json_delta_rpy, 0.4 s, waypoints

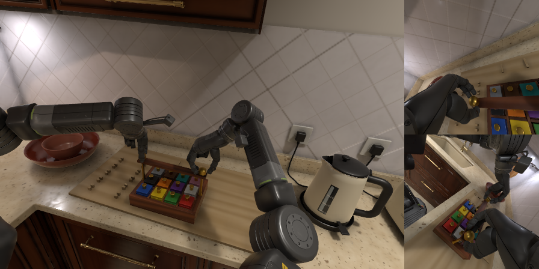R 556 -117 170, 0 1 -100, -18 98 1, 27, tips 15 26 124, 24 68 125, 6 68 125, -10 40 63, -22 39 57. L 555 97 170, 1 -1 -100, -88 -47 0, 27, tips 15 -26 124, 24 -68 125, 6 -68 125, -10 -40 64, -22 -39 59. Base. Camera 46 -227 588, 85 20 -49, 28 -96 8

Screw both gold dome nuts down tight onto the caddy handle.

{"right": {"position": {"x": -1.0, "y": -0.1, "z": 0.3}, "rotation": {"roll": -0.7, "pitch": -0.1, "yaw": -0.6}, "grip": 0.22, "thumb": {"thumb_x": 0.1, "thumb_y": 4.0, "thumb_z": 0.0}, "index": {"index_x": -1.0, "index_y": -5.0, "index_z": 0.0}, "middle": {"middle_x": 0.0, "middle_y": -4.0, "middle_z": 0.0}, "ring": {"ring_x": 0.0, "ring_y": 0.0, "ring_z": 3.5}, "little": {"little_x": 1.0, "little_y": 0.0, "little_z": 2.0}}, "left": {"position": {"x": -1.1, "y": -0.3, "z": 0.1}, "rotation": {"roll": 0.1, "pitch": 0.3, "yaw": -0.2}, "grip": 0.21, "thumb": {"thumb_x": 0.0, "thumb_y": -5.0, "thumb_z": 0.0}, "index": {"index_x": 0.0, "index_y": 4.0, "index_z": 0.0}, "middle": {"middle_x": 0.0, "middle_y": 5.0, "middle_z": 0.0}, "ring": {"ring_x": 0.0, "ring_y": 0.0, "ring_z": 2.0}, "little": {"little_x": 0.0, "little_y": -0.2, "little_z": -0.6}}, "base": {"forward": 0.1, "left": 0.0, "turn_left": 0.0}}
